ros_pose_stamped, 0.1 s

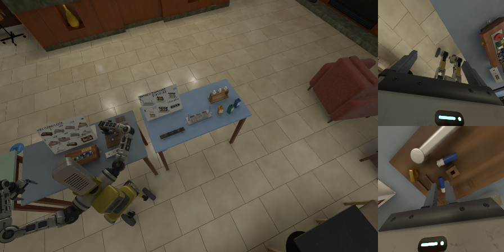R 468 -384 61, 0 0 -100, -78 -63 0, 18. L 400 300 335, 0 0 -100, 20 -98 0, 110. Base. Camera -641 -262 1642, 30 -38 -87, -79 -61 -1
right_pose: {position: {x: 0.4683, y: -0.3841, z: 0.0606}, orientation: {x: -0.902, y: 0.433, z: 0.001, w: 0.000}}
right_gripper: {position: 0.0185}
left_pose: {position: {x: 0.3996, y: 0.3001, z: 0.3349}, orientation: {x: -0.995, y: -0.101, z: -0.002, w: 0.001}}
left_gripper: {position: 0.1100}
base: {forward: 0.0000, left: 0.0000, turn_left: 0.000}

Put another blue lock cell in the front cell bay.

right_pose: {position: {x: 0.4683, y: -0.3841, z: 0.0406}, orientation: {x: -0.903, y: 0.429, z: 0.001, w: 0.000}}
left_pose: {position: {x: 0.3997, y: 0.2999, z: 0.3347}, orientation: {x: -0.995, y: -0.101, z: -0.002, w: 0.001}}
